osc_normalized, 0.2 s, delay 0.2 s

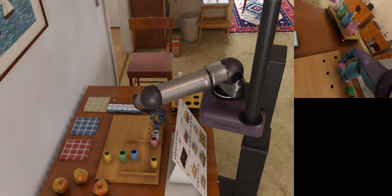R 437 -82 38, 0 0 -100, -54 -84 0, 18, tips 15 31 123, 23 64 125, 6 63 125, -10 40 63, -21 39 57. Base. Camera -72 1106 1200, 34 -72 -61, -92 -38 -7

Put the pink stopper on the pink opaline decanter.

[0.002, -0.003, 0.044, 0.000, 0.000, 0.000, 0.95, 0.000, 0.000, 0.000, 0.000, 0.000, 0.000, 0.000, 0.000, 0.000, 0.000, 0.000, -0.009, 0.000, 0.000, -0.008, 0.000, 0.000, 0.000]
